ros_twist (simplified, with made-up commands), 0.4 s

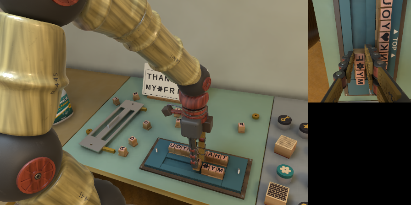R 312 -203 62, 0 0 -100, 95 -32 0, 21. Base. Camera -248 -199 675, 81 14 -57, 10 -99 -11

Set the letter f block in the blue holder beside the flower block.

twist: {linear: {x: 0.001, y: -0.006, z: -0.004}, angular: {x: 0.00, y: 0.00, z: 0.00}}
gripper: {position: 0.019}
cmd_vel: {linear: {x: 0.000, y: 0.000}, angular: {z: 0.000}}
